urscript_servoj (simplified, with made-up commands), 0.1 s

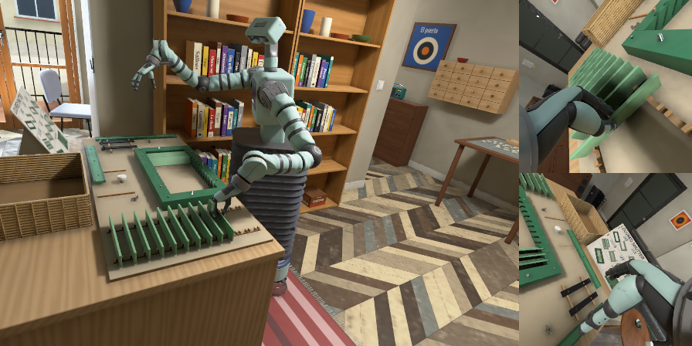R joints 77 17 -16 70 84 -113 32, 613 -24 300, 0 0 -100, 70 72 0, 81, tips 13 -10 103, 18 89 104, 3 90 105. L joints -29 43 45 99 80 -71 11, 234 651 48, 0 0 -100, -91 -41 0, 2, tips 13 -31 105, 21 -45 106, 5 -46 105. Torso joints 255. Base. Camera 275 1520 600, -15 -90 -40, -99 11 13
right: servoj([1.3477, 0.2969, -0.2859, 1.2285, 1.4709, -1.9648, 0.5547])
right: rq_move(0)
right: set_thumb([0.013, -0.010, 0.103])
right: set_index([0.018, 0.089, 0.104])
right: set_middle([0.003, 0.090, 0.105])
left: servoj([-0.4992, 0.7484, 0.7821, 1.7322, 1.4011, -1.2405, 0.1994])
left: rq_move(249)
left: set_thumb([0.013, -0.031, 0.105])
left: set_index([0.021, -0.045, 0.106])
left: set_middle([0.005, -0.046, 0.105])
set_torso([0.255])
set_base([0.000, 0.000, 0.0000])

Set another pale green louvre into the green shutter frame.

right: servoj([1.3472, 0.2975, -0.2857, 1.2297, 1.4715, -1.9653, 0.5552])
left: servoj([-0.5160, 0.7700, 0.7981, 1.7505, 1.4242, -1.2589, 0.2257])
left: rq_move(255)
left: set_thumb([0.014, -0.046, 0.099])
left: set_index([0.018, -0.036, 0.102])
left: set_middle([0.005, -0.040, 0.102])
set_base([0.000, 0.000, 0.0004])
